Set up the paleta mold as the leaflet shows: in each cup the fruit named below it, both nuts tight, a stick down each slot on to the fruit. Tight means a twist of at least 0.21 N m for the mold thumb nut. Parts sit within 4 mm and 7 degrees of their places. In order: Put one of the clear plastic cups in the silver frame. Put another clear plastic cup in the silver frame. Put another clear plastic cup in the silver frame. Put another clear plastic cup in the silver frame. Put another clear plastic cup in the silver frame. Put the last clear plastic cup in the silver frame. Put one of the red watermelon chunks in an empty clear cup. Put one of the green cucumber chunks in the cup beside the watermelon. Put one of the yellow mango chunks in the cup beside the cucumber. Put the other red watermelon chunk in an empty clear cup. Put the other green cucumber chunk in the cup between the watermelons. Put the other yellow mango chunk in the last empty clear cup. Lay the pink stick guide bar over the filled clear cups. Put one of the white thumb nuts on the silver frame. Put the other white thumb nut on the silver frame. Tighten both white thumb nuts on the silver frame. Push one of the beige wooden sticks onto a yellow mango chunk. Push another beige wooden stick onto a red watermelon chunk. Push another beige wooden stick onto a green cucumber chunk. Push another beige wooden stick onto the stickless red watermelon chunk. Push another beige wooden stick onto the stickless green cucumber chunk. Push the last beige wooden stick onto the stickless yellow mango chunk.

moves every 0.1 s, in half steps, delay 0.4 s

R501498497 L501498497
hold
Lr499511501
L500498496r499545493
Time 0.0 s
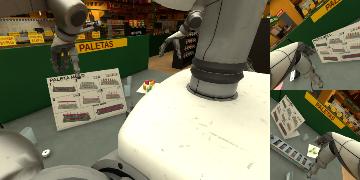C526 R553543455500600500422500562104t509490633i525612635m507613635r489613631e631551411 L436540377500600500578500438104t509510633i525388635m506387635r489387631e403500292

Li501500500r500563468
Lr501554444
Lr502525449
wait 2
Lr500500498
L503500496
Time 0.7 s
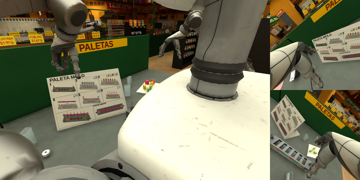C526 R553543455500600500422500562104t509490633i525612635m507613635r489613631e631551411 L436540377500600500578500438104t509510633i526388635m506387635r488451600e403500292

L508504498502500495500
L517508498502502486500e496510500
L530514498502504477500e494512496
L544518498503502467500e491518496
L557518498505502457500e487526496
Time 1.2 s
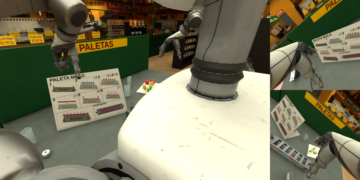C526 R553543455500600500422500562104t509490633i525612635m507613635r489613631e631551411 L437540377501600500578499438104t509510633i526388635m506387635r489456572e403500292

L569514499506500445500e483534493
R500498496 L578504499506496436500e482538491
L584490498505492426500e482538487
L585472500504488415500e480544483
L578450503501482405500e477554480
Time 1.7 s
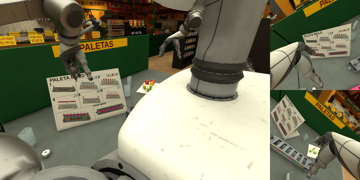C526 R553543455500600500422500562104t509490633i525612635m507613635r489613631e631551411 L450545378530595502574478436104t509510633i526388635m506387635r489456572e401504291

L563428509498476398500e478556480
L539408519493468389500e479558477
L504394529488460383500e479568477
L461388542481454379500e480572474
L414400552475448376500e482572469
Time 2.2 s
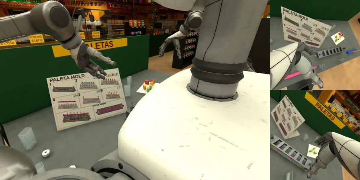C526 R553543455500600500422500562104t509490633i525612635m507613635r489613631e631551411 L474536379587548512546432442104t509510633i526388635m506387635r489456572e396514288

L368422562469444372500e486570469
L327458565464440371500e489572465
L296510561456438370500e490572462
L277564550450436371500
L278614532447436374500
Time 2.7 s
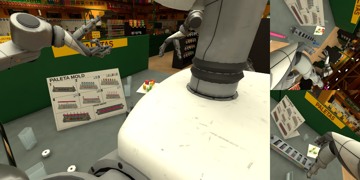C526 R553543455500600500422500562104t509490633i525612635m507613635r489613631e631552410 L464504393573456552473411462104t509510633i526388635m506387635r489456572e391529280

L293640511446436375500e499558471
L323640491449438378500e501544479
L363616477454440382500e502524495
L401584469459442384500e502504508
L435564461463448391500e501492515
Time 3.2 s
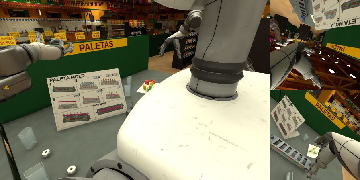C526 R553543455500600500422500562104t509490633i525612635m507613635r489613631e631552410 L403518409468465588416468456104t509510633i526388635m506387635r489456572e389545270

L459560451464452402500e500488509
L473566438462456412500e499490503
L478572426461462423500e498492492
L484574420463470436500e497494486
L491568420466476446500e498498479
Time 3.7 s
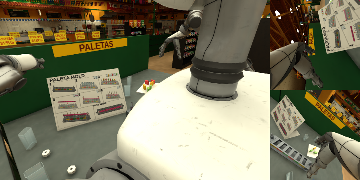C526 R553543455500600500422500562104t509490633i525612635m507613635r489613631e631552410 L372549401439555557446524419104t509510633i526388635m506387635r489456572e389550268

L497556423470480455500
L501544432474484462500
L505534444477488469500
L505524457484492477500
L503514471490494485500
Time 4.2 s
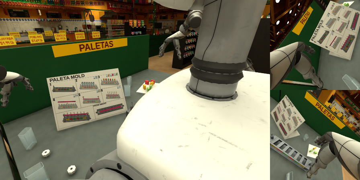C526 R553543455500600500422500562104t509490633i525612635m507613635r489613631e631552410 L369570379478596517488514402104t509510633i526388635m506387635r489456572e388549264

L501506484
hold
L501498497499500498500
hold
hold
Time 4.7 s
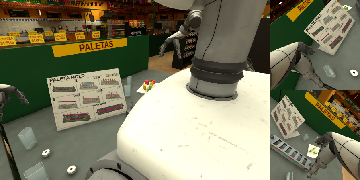C526 R553543455500600500422500562104t509490633i525612635m507613635r489613631e631552410 L371578367500600501498501400104t509510633i526388635m506387635r489456572e388549259

hold
hold
L500496496
hold
L502496495
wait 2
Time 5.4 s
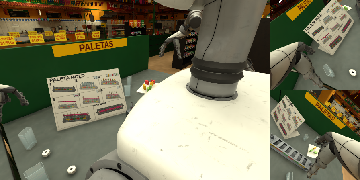C526 R553543455500600500422500562104t509490633i525612635m507613635r489613631e631552410 L371578367501600500498500400104t509510633i526388635m506387635r489456572e388549259

L499514498t500497501i500502501m500501500
L499534498501500502500t501494501i500505501m500505500
L498554496t501491501i500509501m500508500
L500566496t502489500i500509500m500510500
L501572497t502491499m500511500
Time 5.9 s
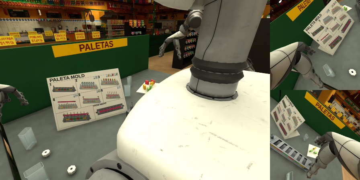C526 R553543455500600500422500562104t509490633i525612635m507613635r489613631e631552410 L371578367500600500498500400104t509510633i526388635m506387635r489456572e388548258

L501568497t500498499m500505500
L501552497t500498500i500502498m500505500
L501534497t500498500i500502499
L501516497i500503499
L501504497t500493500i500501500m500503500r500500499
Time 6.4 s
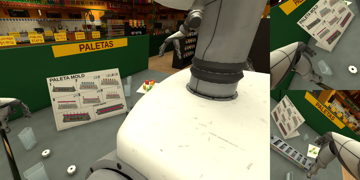C526 R553543455500600500422500562104t509490633i525612635m507613635r489613631e631552410 L371595367500600500498500400079t511496634i526400636m506400635r489456572e389557257

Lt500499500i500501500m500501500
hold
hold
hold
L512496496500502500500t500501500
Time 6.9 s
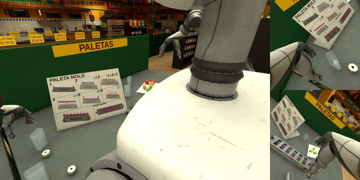C526 R553543455500600500422500562104t509490633i525612635m507613635r489613631e631552410 L371601367500600500498500400072t512492634i526403635m506404635r489456571e390561257

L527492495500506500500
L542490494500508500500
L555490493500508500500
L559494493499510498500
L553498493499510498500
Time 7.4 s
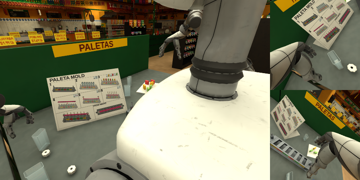C526 R553543455500600500422500562104t509490633i525612635m507613635r489613631e631552410 L373601367500600500497500400073t511494634i526404635m506404635r489456571e390561256

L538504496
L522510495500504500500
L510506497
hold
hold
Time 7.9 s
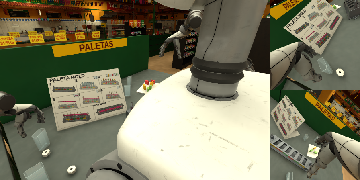C526 R553543455500600500422500562104t509490633i525612635m507613635r489613631e631552410 L386600365500600500489500401073t511494634i526404635m506404635r489456571e390562254

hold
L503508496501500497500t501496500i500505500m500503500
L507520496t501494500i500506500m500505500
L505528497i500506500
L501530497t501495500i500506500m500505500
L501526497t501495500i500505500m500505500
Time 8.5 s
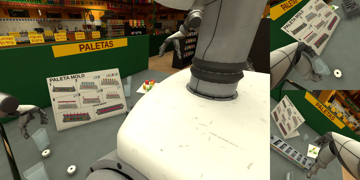C526 R553543455500600500422500562104t509490633i525612635m507613635r489613631e631552410 L388601365500600500488500401073t511494634i526404635m506404635r489456571e390563254

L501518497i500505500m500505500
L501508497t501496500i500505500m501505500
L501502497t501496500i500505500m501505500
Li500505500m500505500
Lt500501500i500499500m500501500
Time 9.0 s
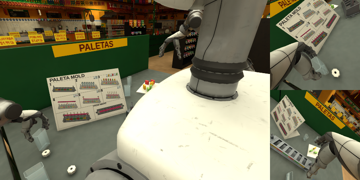C526 R553543455500600500422500562104t509490633i525612635m507613635r489613631e631552410 L389608365501600500488500401058t513486634i526413635m506411635r489456571e391567254

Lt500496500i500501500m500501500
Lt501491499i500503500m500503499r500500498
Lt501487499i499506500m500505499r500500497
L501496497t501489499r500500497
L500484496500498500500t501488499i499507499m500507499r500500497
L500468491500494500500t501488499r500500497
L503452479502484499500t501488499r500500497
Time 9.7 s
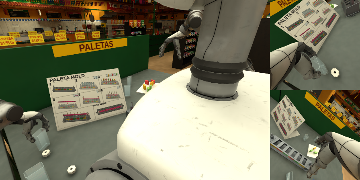C526 R553543455500600500422500562104t509490633i525612635m507613635r489613631e631552410 L389609365501600500488500401050t513483634i526417635m507417635r489456570e391568254

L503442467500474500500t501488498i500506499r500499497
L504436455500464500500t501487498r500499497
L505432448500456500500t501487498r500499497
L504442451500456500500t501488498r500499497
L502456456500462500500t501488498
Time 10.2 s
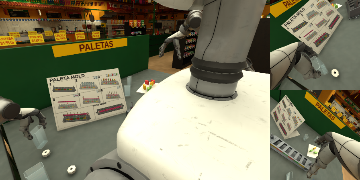C526 R553543455500600500422500562104t509490633i525612635m507613635r489613631e631552410 L389602363501600500497500400049t513483634i525418635m507418636r489456565e391565251

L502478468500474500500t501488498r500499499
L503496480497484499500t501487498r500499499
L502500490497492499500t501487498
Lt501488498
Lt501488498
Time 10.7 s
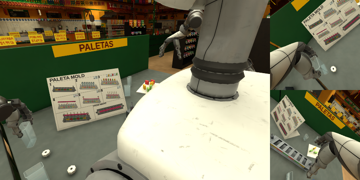C526 R553543455500600500422500562104t509490633i525612635m507613635r489613631e631552410 L390587351500600501533501406049t513483634i526418635m507418636r489455561e390559240

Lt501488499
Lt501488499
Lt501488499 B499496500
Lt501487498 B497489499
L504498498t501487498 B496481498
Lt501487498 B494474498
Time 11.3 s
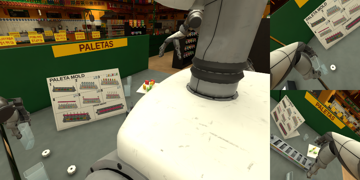C526 R553543455500600500422500562104t509490633i525612635m507613635r489613631e631551410 L391587349501600500538500407049t513483634i526418635m507418636r489454560e390559239

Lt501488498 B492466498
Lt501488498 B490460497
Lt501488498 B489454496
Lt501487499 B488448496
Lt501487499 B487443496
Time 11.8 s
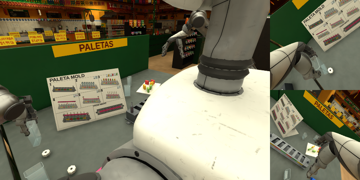C526 R559542459500600500422500563104t509490633i525612635m507613635r489613631e637552415 L397588354501600500537500407049t513483634i526418635m507418636r489454560e396558245

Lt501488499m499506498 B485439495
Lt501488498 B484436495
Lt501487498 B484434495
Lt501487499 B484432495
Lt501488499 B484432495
